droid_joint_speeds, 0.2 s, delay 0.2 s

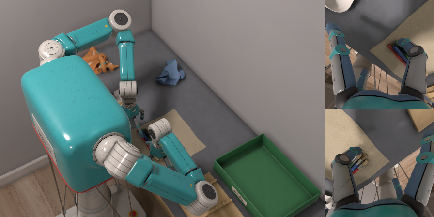R joints 41 43 -59 140 -122 105 91, 256 -169 71, 1 2 -100, -100 0 -1, 101, tips 0 -57 123, 96 0 108, 0 57 123, -96 0 109. L joints 92 28 -102 127 -106 64 119, 258 67 69, 0 -1 -100, 100 -1 0, 100, tips 0 57 124, 94 0 111, 0 -56 124, -96 0 109. Torso joints 432. Base. Camera -270 -937 1484, 37 53 -76, 83 -55 2

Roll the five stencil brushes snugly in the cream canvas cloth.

[0.06, 0.04, -0.14, -0.03, -0.04, -0.13, 0.02, 0.42, 0.000, 0.024, 0.000, 0.000, 0.000, 0.000, 0.000, -0.035, 0.000, 0.000, 0.000, 0.000, -0.04, -0.03, -0.04, -0.03, -0.06, -0.01, 0.01, 0.41, 0.000, -0.025, 0.000, 0.000, 0.000, 0.000, 0.000, 0.032, 0.000, 0.000, 0.000, 0.000, 0.002, 0.000, 0.000, 0.00]
